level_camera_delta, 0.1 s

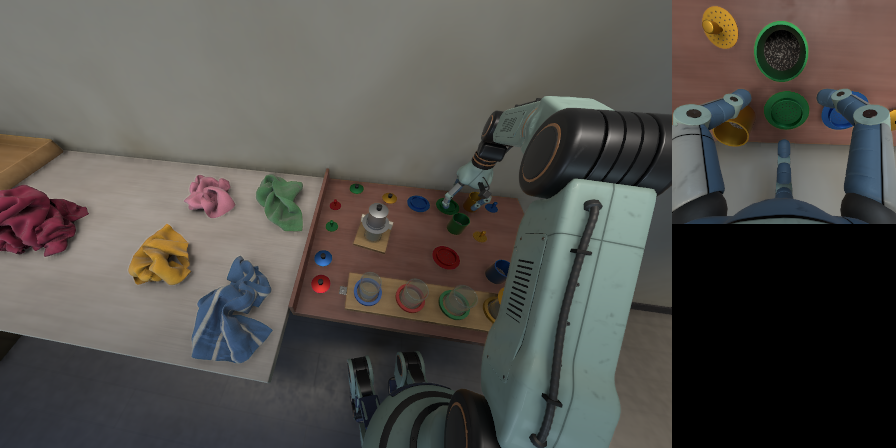R 409 551 509, 0 100 -1, -80 1 60, 83, tips 0 -50 146, 43 25 147, -43 25 147. Base. Camera 1426, 0 80 60, 100 0 0

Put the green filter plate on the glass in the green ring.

R499521526501509500501t500500500i500500500m500500500
